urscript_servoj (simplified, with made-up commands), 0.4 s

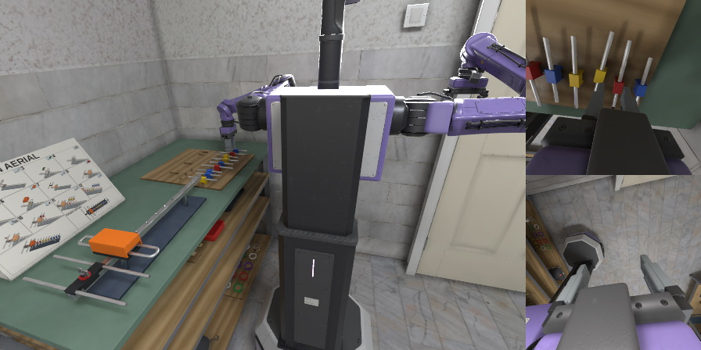R joints 80 104 127 122 -15 -145 80, 322 -442 1066, 0 0 -100, 0 -100 0, 94. L joints 100 -16 -70 103 108 -84 28, 415 504 846, -1 0 -100, 100 -6 -1, 32. Torso joints 703. Base. Camera -732 -41 1315, 85 28 -45, 28 -96 -5
right: servoj([1.3910, 1.8205, 2.2231, 2.1363, -0.2588, -2.5262, 1.3923])
right: rq_move(0)
left: servoj([1.7523, -0.2832, -1.2185, 1.7934, 1.8765, -1.4745, 0.4841])
left: rq_move(168)
set_torso([0.703])
set_base([0.000, 0.000, 0.0000])

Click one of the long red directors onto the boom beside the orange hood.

left: servoj([1.7507, -0.2857, -1.2127, 1.7668, 1.8764, -1.4700, 0.5097])
set_base([0.000, 0.000, 0.0002])
